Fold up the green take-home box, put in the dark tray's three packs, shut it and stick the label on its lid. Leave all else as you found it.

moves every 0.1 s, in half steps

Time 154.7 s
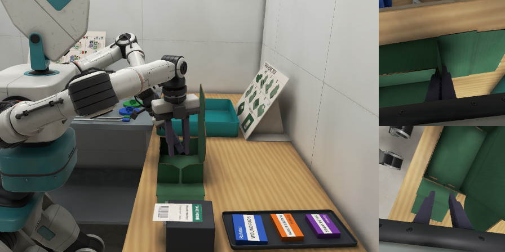C519 R495613506508599509595490531035e451550433 L498637566551586502496500600002e439550631

R492470457512468485500
R491470458512470485500
R491470458512470487500
R489470458510468487500 L500504500498500500500
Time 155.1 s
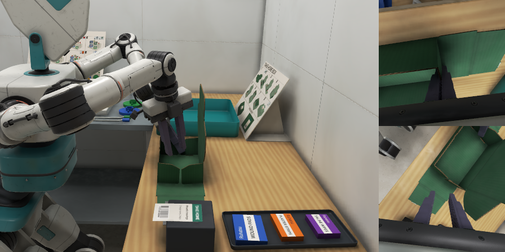C519 R493605496516596523581474553035e441554419 L497637566551586502496500600002e439550631

R490472456510468487500 L500504502490500501500
R490472456510470487500 L499504504482500500500e479510534
R491476458510470487500 L499504504478500499500
R496482457510468485500 L499504504478500501500
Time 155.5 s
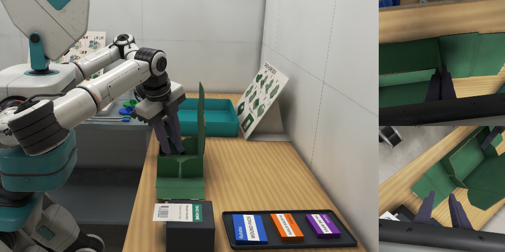C519 R490599486519592535563461567035e432560408 L497637567551586492497511599002e436552637

R500490456510468485500 L501504504478500501500
R502496454508470485500 L502504502478498499500
R504502454508470485500 L502504502478498499500
R506508454508468483500 L500504502476500501500
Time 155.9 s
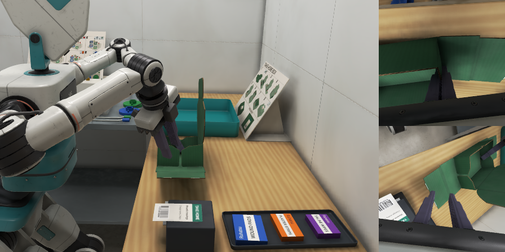C519 R491598476521586546540450576035e423567401 L497637568551583479497527596002e430558645

R508514455508468483500 L499504504476500499500
R510520459506470485500 L499504504480500499500
R509528475506474487500 L500504502488500500500
R506540497504478486500
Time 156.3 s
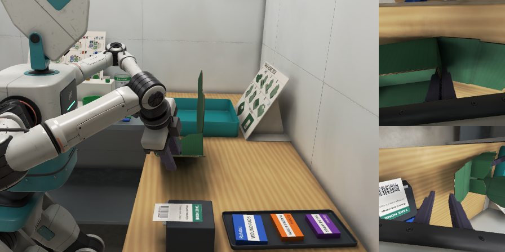C519 R492601468520582554519442580035e417572397 L497637568552579467497540592002e424562651

R503558525504484488500
R501572551501488492500e502506500
R501578565501490494500
R501578567503490492500
